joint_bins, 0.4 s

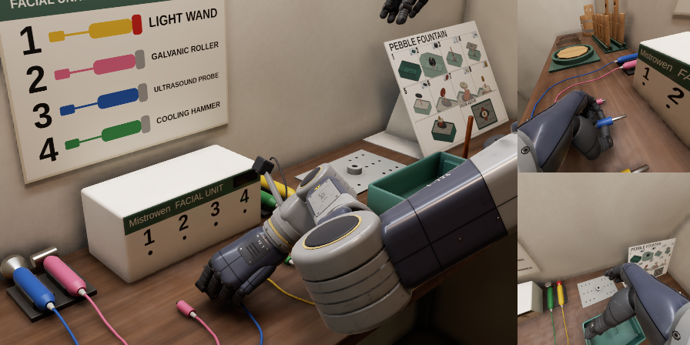R joints 23 104 -60 85 65 -107 105, 555 -73 385, 19 37 -91, 74 -66 -12, 96, tips 15 -12 123, 21 106 124, 4 106 125, -13 107 122, -28 104 102. L joints 59 66 -107 93 18 -85 149, 537 364 16, 50 0 -87, -1 -100 0, 3, tips 18 -32 106, 19 -56 108, 6 -43 72, -10 -40 64, -21 -39 57. Torso joints 613. Base. Camera -75 836 572, 67 -61 -42, -68 -74 0

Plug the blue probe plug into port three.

128 128 128 127 128 128 127 255 128 128 128 128 128 128 128 128 128 128 128 128 128 128 128 78 137 157 112 154 90 130 0 127 134 131 126 123 132 128 128 125 128 128 125 128 127 126 127 128 128 128
